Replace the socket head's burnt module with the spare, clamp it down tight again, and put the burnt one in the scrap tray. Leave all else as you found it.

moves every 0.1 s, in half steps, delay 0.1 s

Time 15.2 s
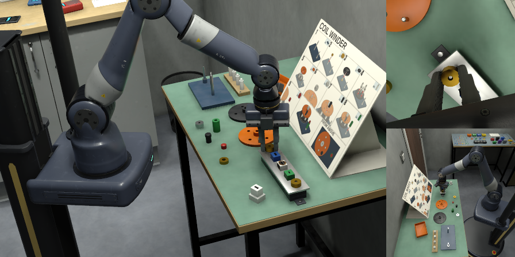C530 R527730610500600500600500493023e463617615

R496498500500394500500
R496498500498394501500
R496498500498394501500
R496498500498392501500
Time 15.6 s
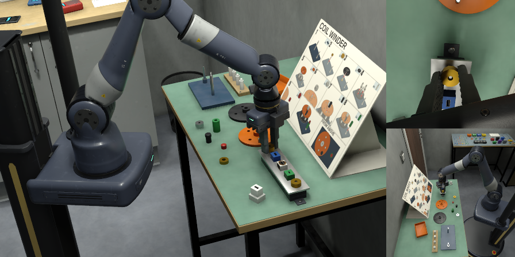C530 R527730610500600500580500560023e463617615

R496498500498394501500
R496498500498394501500
R495498498498394501500
R495498498498394501500
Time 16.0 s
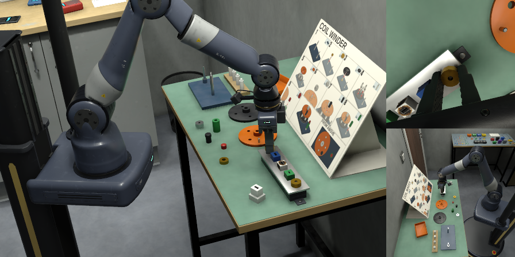C530 R527730610500600500503500600023e463617615

R495498498498394501500
R495498498498392501500
R495498498498392501500
R495498498498392501500
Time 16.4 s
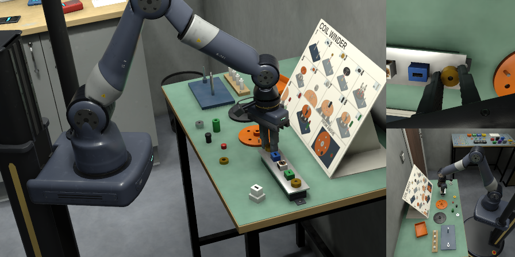C530 R527730610500600501438499579023e463617615

R495500498497392499500
R495500498497392499500
R496500497497392499500
R496500497497394499500
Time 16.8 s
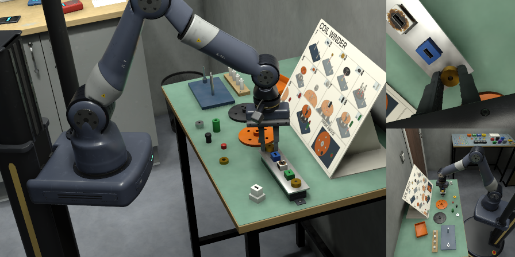C530 R527730610500600501401500510023e463617615

R496500497497392499500
R496500497497392499500
R496500497498396501500
R496500497498422501500
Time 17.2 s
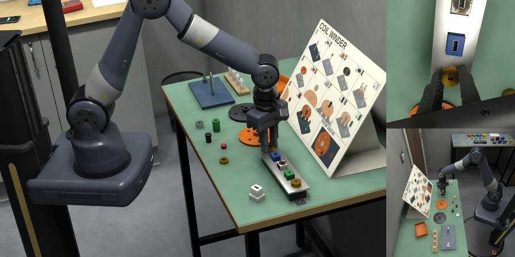C530 R527730610500600500430500428023e463617615

R496500497498448501510
R496500497498474501508
hold
R500498500499512498500
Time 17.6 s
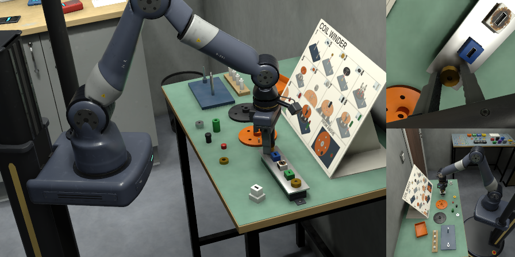C530 R526730610500600500465500406029e463617615

R500498500499534498500
R497498499500566500500
R497498499502594499500
R500498500502604499500
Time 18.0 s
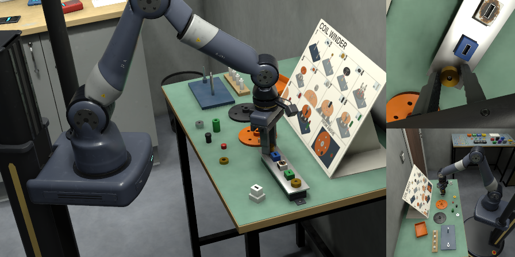C530 R526730610500600500442500418031e463617616

R500498500500608500500
R497500499500606500500
R497500499500606500500
R499498498500606500500
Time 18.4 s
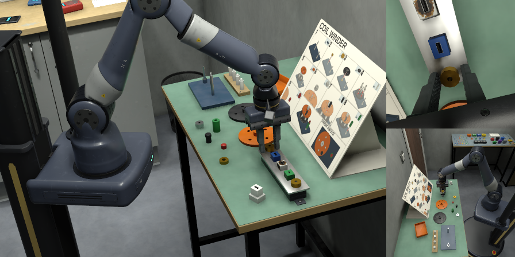C530 R526730610500600500402500483031e463617616

R500498500500608500500
R498498501502606499500
R497500499502608499500
R497500499500608500500
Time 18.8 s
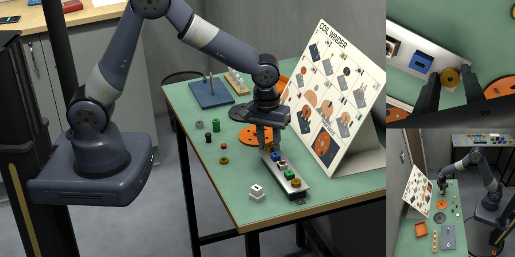C530 R526730610500600500419500558031e463617616

R497498499500608500500
R499498498500606500500
R499498498500608500500
R498500501500608500500
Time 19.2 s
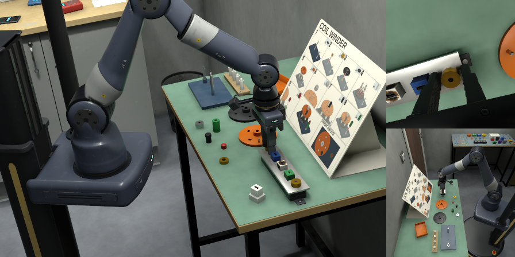C530 R526730610500600500485500599031e463617615

R498498501501606497500
R497498499501608497500
R499498498500606500500
R499500498500608500500
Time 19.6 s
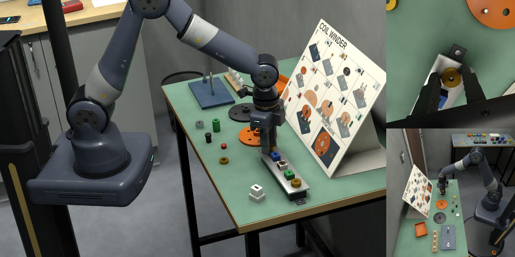C530 R526730610500600500552500585031e462617616

R498500501502606499500
R497498499502606499500
R499498498500606500500
R499500498500606500500
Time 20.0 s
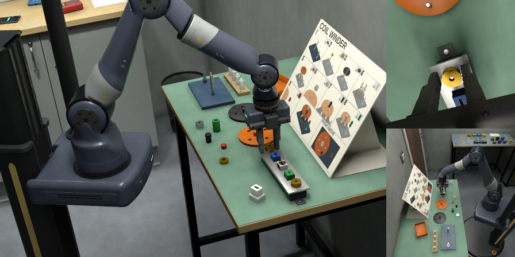C530 R526730610500600500599500512031e463617615

R498500501500606500500
R497498499500608500500
R498498501499604498500
R499498498499578498500
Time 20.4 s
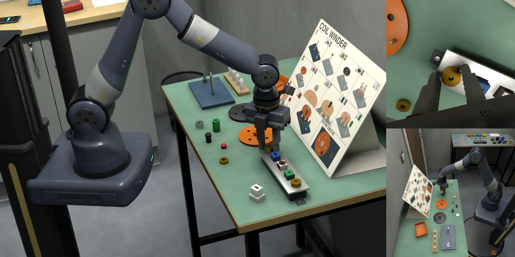C530 R526730610500600500578500437031e463617615

R499498498502550499469
R497500499502526499500
R498500501500512500500
hold
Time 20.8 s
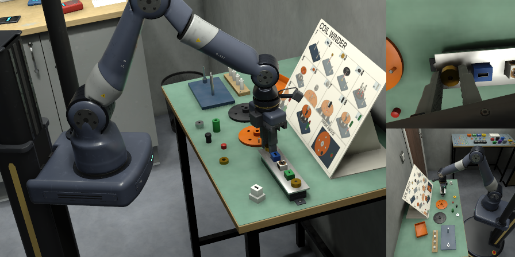C530 R526730610500600500545500411023e462617615

hold
R498498501500484500500
R497498499500462500500
R498498501500432500500
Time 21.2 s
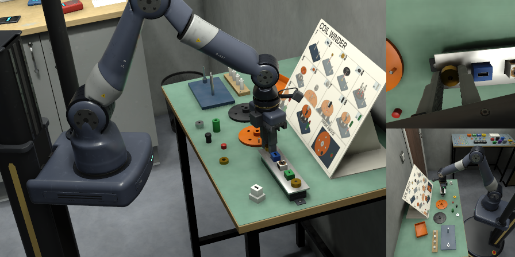C530 R526730610500600500547500412023e463617615

R498498501500408500500
R498498501500396500500
R498498501500392500500
R498498501500392500500
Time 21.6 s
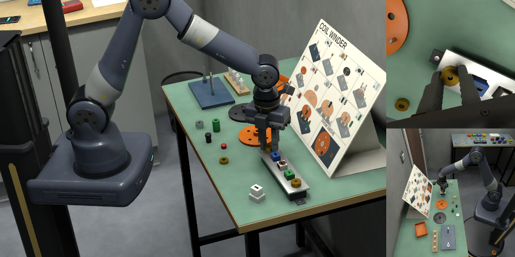C530 R527730610500600500584500447023e463617615

R496498502499394498500
R496498502499392498500
R496498502498392501500
R496498500498390501500
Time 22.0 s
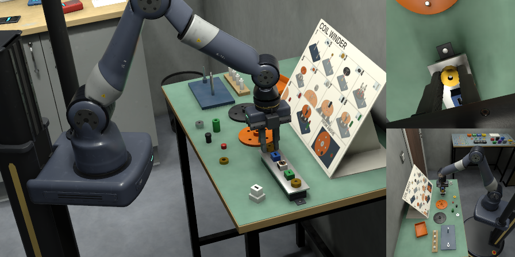C530 R527730610500600500597500523023e463617615

R494498501500394500500
R494498501500392500500
R494498501498390501500
R494498501498390501500
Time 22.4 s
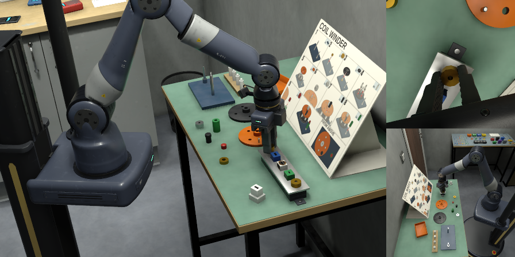C530 R527730610500600500543500590023e463617615

R493498499499392503500
R493498499499394503500
R493498499499392503500
R493498499498392501500
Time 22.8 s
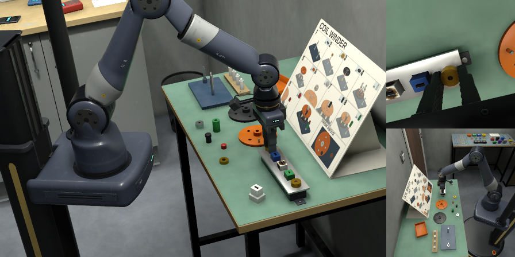C530 R527730610501600501464500593023e463617615

R494498496498390501500
R494498496496390502500
R494498496496392502500
R494498496498394501500
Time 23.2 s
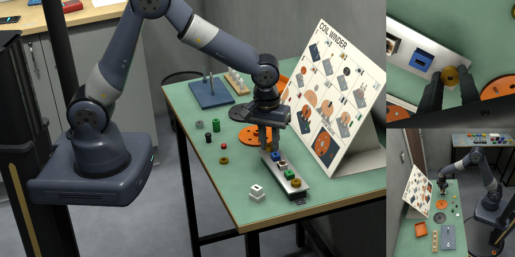C530 R527730610500600501412500548023e463617615

R496498495498392501500
R496498495497392499500
R496498497497392499500
R496498497498392501500
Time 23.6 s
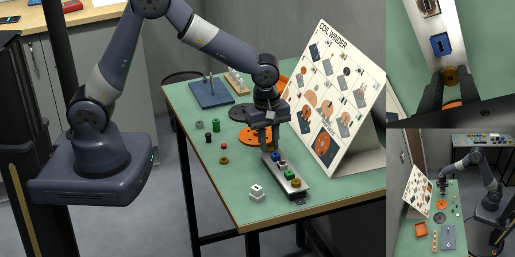C530 R527730610500600501408500462023e463617615

R496500497498396501500
R498500496499422498500
R498500496500450500510
R498500496498472501508
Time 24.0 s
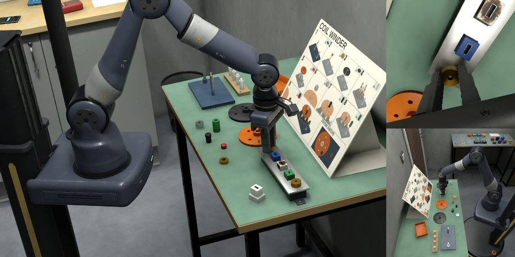C530 R526730610500600500451500413023e462617615

R499498498499492498500
R498498501499514498500
R497498499500534500500
R497500499500566500500
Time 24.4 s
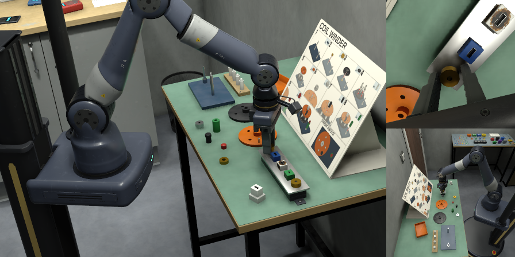C530 R526730610500600500462500407031e462617616

R499498498500592500500
R500498500500604500500
R498498501502608499500
R497500499502608499500
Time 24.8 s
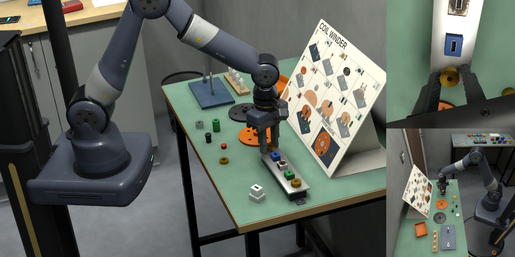C530 R526730610500600500422500438031e463617616

R497498499500606500500
R500498500500606500500
R500498500500606500500
R497500499500608500500
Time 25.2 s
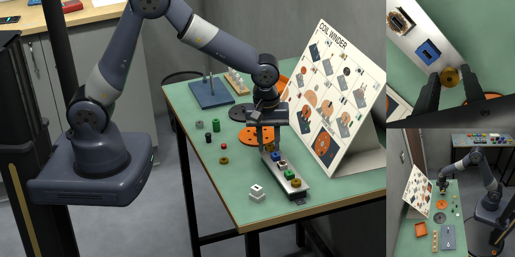C530 R526730610500600500402500522031e463617616

R497500499500606500500
R497498499500606500500
R499498498500608500500
R499498498499606498500
